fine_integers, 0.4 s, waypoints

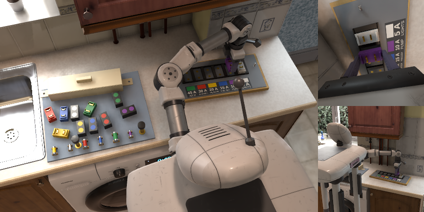R 723 -359 72, -1 0 -100, -99 12 1, 61. Base. Camera -58 200 1252, 49 -14 -86, -30 -95 -1
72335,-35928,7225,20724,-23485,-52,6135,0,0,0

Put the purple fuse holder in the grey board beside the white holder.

72262,-35838,5147,20624,-23573,-61,5632,6,0,1
